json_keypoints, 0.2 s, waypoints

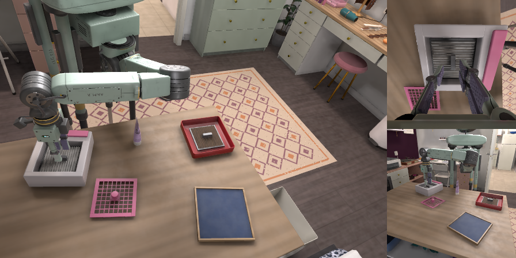R 432 -355 92, 0 0 -100, -78 62 0, 34. Base. Camera 997 -475 790, -40 56 -73, 69 71 16
{"arm": {"points": [432.2, -355.0, 211.9, 453.3, -371.9, 91.9, 410.7, -338.2, 91.9]}, "base": [0.0, 0.0, 0.000]}

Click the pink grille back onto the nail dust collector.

{"arm": {"points": [469.2, -343.9, 224.9, 495.0, -364.4, 104.8, 443.0, -323.2, 105.0]}}
